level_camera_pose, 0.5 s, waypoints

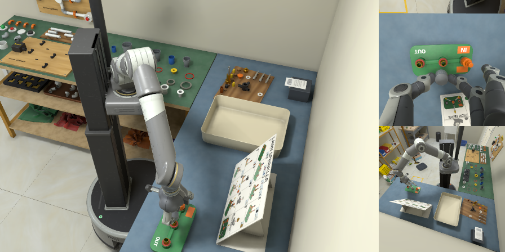R -62 1275 792, 3 100 8, 39 -8 92, 26, tips 0 -26 176, 30 99 175, 0 23 178, -30 95 177. Base. Camera 1413, 0 71 70, 100 0 0
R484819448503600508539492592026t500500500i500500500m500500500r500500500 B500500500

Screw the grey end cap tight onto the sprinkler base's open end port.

R476831432502600509518491598011t500515495m500478491
